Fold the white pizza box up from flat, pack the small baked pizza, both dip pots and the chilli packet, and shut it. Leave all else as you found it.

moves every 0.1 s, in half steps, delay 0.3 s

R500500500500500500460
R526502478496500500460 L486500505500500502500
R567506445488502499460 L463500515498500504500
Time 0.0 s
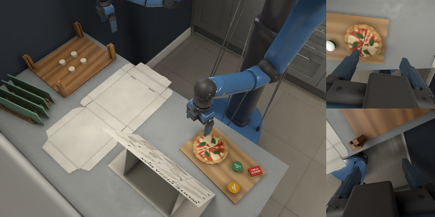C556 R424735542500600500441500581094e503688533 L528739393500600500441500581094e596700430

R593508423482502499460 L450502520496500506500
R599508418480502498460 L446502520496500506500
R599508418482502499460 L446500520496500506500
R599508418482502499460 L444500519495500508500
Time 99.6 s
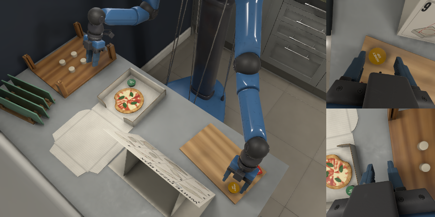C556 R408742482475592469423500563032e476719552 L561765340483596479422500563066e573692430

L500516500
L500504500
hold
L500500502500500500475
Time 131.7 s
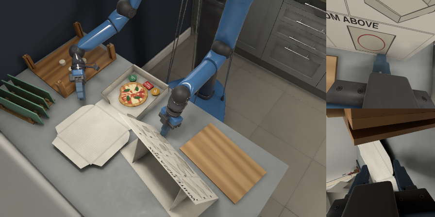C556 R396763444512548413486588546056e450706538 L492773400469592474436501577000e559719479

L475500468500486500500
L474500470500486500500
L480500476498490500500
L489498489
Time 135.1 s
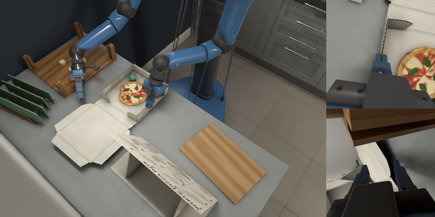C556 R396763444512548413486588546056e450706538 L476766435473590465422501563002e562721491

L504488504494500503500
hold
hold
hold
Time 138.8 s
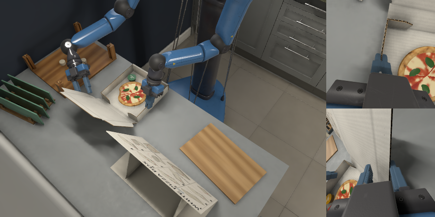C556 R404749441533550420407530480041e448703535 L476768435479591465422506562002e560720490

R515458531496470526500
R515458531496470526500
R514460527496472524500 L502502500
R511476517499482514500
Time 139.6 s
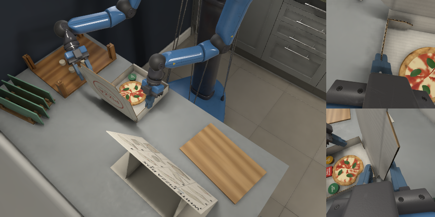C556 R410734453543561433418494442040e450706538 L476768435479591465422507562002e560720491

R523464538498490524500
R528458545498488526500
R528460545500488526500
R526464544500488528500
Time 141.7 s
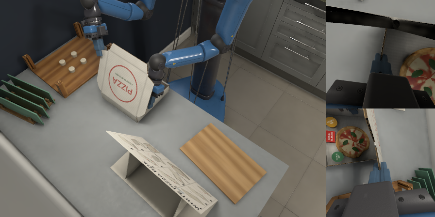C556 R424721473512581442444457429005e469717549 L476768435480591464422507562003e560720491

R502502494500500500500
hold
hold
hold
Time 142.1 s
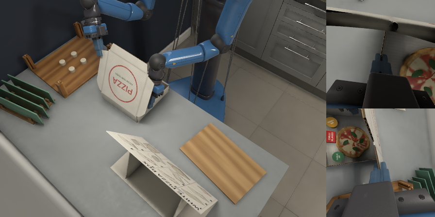C556 R424721473512581442444458429002e469717549 L476768435480591464422507562003e560720491

R502504496500500500510
R504506498
R504504500
R502502502
R500498504
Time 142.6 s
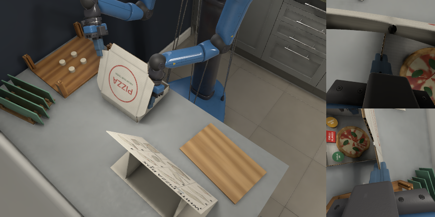C556 R424721473512581442444457429002e469717549 L476768435480591464422507562003e560720491

R498496504 L498502500
R498496502
hold
hold
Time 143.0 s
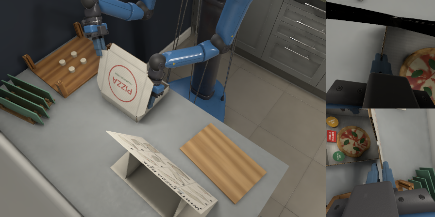C556 R425721474512581442444458429013e470717550 L476768435480591464422507563003e560720491

R502502496500500500497
R503504492
R501502492
R499498494500500500497
R498498496
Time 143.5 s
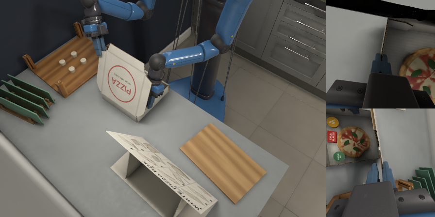C556 R425720474512581442444457429013e470717550 L476768435480591465422507562002e560720491

hold
hold
R500500500500500500495
hold
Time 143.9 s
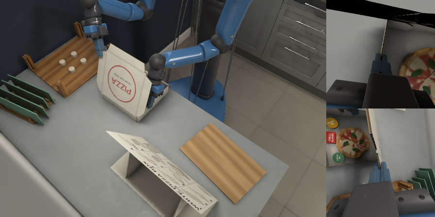C556 R425720473512581442444458429004e469717549 L476768435480591465422507562002e560720491

hold
hold
hold
hold
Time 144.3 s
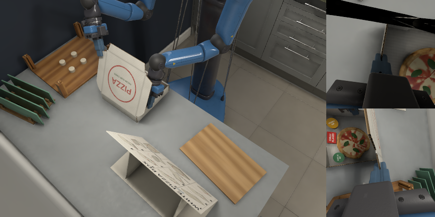C556 R425720473512581443444458429002e469717549 L476768435480591465422507562002e560720491

L500500500498500500500
hold
hold
hold
L500498500498500500500
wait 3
L500500500500500500524
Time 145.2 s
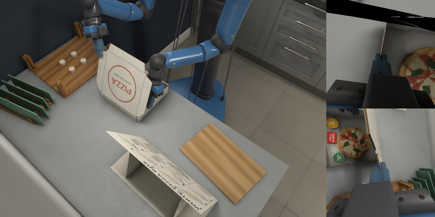C556 R425720473513581443444459428002e469717549 L476768435479591465422506562002e560720491

hold
hold
L500500500498500498500
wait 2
L504492502502500500506
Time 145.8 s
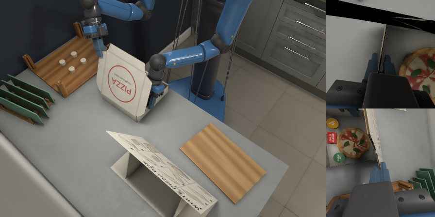C556 R425720473513581443444458429002e469717549 L476768435479591465422506563023e560720491

L517464511509498509500
L531436517520492520500
L547428510534484531500
L558426501543478540500
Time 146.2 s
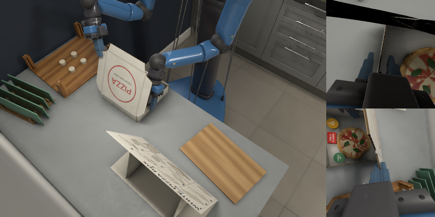C556 R425721473513581443444458429002e469717549 L476767436479591465422506563032e560720491

L560426497547474542500
L552424496551472538500
L538424499553472533500
L522426500556474527500
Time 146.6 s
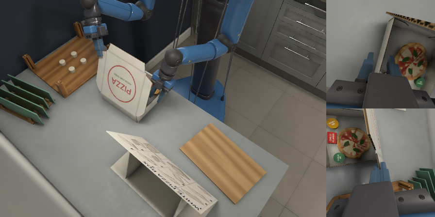C556 R424721473513581443444458429002e469717549 L484754438465592480418481554032e569722494

L504428500560474523500
L490426501563476519500
L480426504563478513500
L471426506565480511500
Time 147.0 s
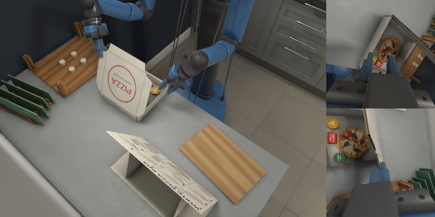C556 R425720473513581443444458429002e469717549 L494736437441580507422440517032e571722493

L467426505567480510500
L465428505565482509500
L463432505561482509500
L463442507555484509500
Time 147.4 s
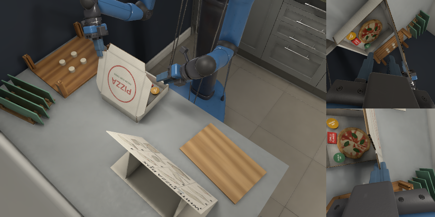C556 R425721473513581443444458429002e469717549 L490719438429563531430434472032e566720482

L461466515538488505500
L456490520520494504500
L454508524508498503500
L458516525502498502468
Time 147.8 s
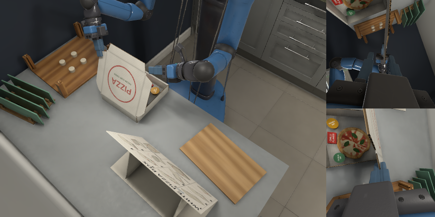C556 R425721473513581443444458429002e469717549 L482705439420540545440453436032e562718475

L477510514
L494502503500500500500
hold
hold
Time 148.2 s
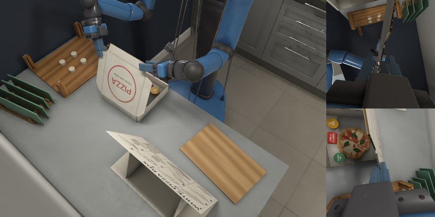C556 R425721473513581443444458429002e469717549 L472706444418535546442458430032e561718477

hold
hold
hold
L506504504476500518500
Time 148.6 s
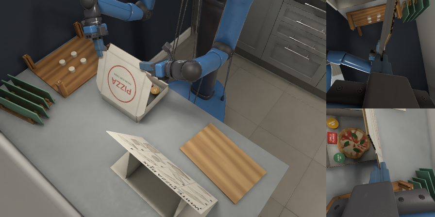C556 R425721473513581443444458429002e469717549 L471706445418535546442458430003e561718478

L509508509455500536500
L509510511446500542500
L509510511444502544500
L507512509444502544500
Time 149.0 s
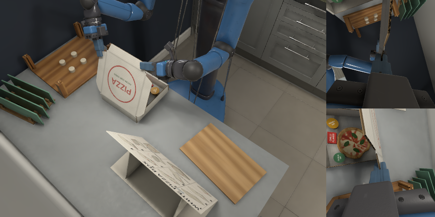C556 R424721473512581443444458429002e469717549 L472706445415532542447445435002e562719480

L505514506446502544500
L504516504446504544500
L504516504444504544500
L502518502444502542500
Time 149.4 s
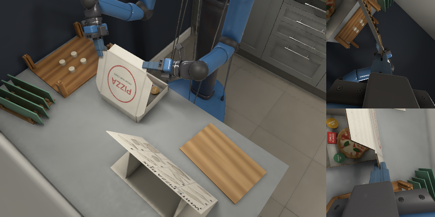C556 R425721473512581442444457429002e470717549 L473709447407517531472410466002e570721491

L502518502446502542500
L500518500446504542500
L498518498447504540500
L496518496445504540500
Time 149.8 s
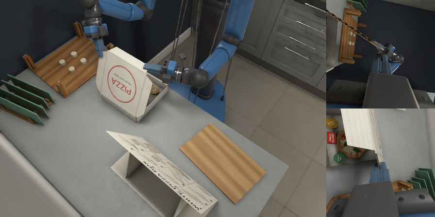C556 R425721473512581442444457429002e470717549 L474712447404497528505400506002e574722497

L495518494445502540500
L493518491447502540500
L493518491449502538500
L493516491459502529500
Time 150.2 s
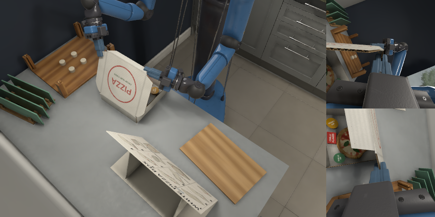C556 R425721473512581442444457429002e470717549 L473715447408478534536418545002e572722494

L495512494472502520500
L496510498485502509500
hold
L500508500
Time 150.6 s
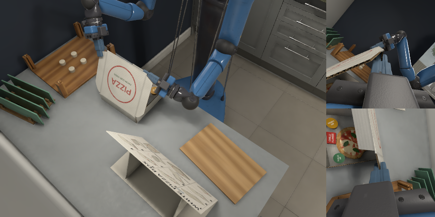C556 R425721473511581442444457429002e470717549 L472717445416467544555450567002e566720485

hold
L500508500502500494513
L502504504520500480500
L512502503537502467500
L542504479528502476500
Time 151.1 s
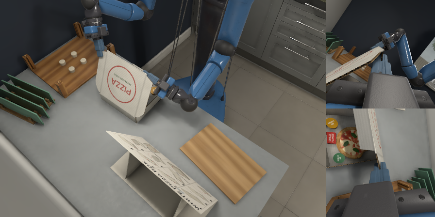C556 R425721473511581442444457429002e470717549 L472717445417466545556455569002e564720483

L568506455507500489519
L562504455483502491500
L541500467465506487500
L522496482449508482500
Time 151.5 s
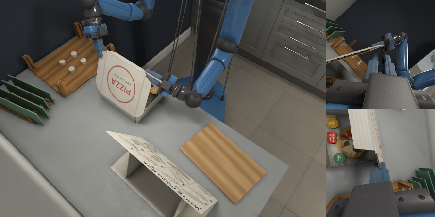C556 R424721473512581443444458429002e469717549 L474717445413471540549437560015e568721488

L509494489440510477500
L505494490436510475500
L505494490434510476500
L503494490432510476500
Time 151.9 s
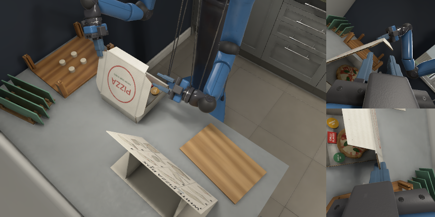C556 R425720473512581443444458429002e469717549 L486718436412491547544447572034e568720483

L503494486432508474500
L503492484432508474500
L505490484434510474500
L505490482434510474500
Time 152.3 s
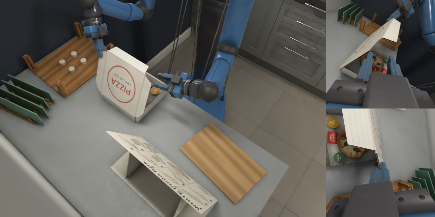C556 R425720473512581443444458429002e469717549 L487717434418532547543480588034e566719477

L503490482434508476500
L499492484438508479500
L495498488448508480500
L480512496467504487500
